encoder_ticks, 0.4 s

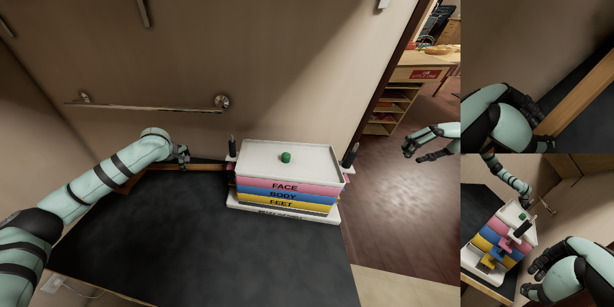R joints 73 64 -24 59 155 -109 -30, 623 -316 197, 5 34 -94, 21 91 35, 14, tips 13 26 105, 18 53 105, 3 53 105. L joints 55 63 -29 99 70 -88 72, 636 319 58, 4 0 -100, -99 -14 -4, 19, tips 11 -19 105, 18 -50 105, 3 -51 106. Torso joints 132. Base. Head 14 24. Camera 234 22 486, 73 22 -64, 23 -97 -7
2880,2778,1776,2714,3816,807,1711,14,13,26,105,18,53,105,3,53,105,2673,2762,1723,3172,2848,1043,2869,19,11,-19,105,18,-50,105,3,-51,106,132,0,0,2048,2206,2322

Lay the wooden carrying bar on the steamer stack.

2881,2777,1776,2712,3816,806,1711,14,13,26,105,18,53,105,3,53,105,2638,2876,1781,3298,2965,1018,2875,4,13,-38,100,17,-40,101,4,-45,103,132,0,0,2048,2204,2323
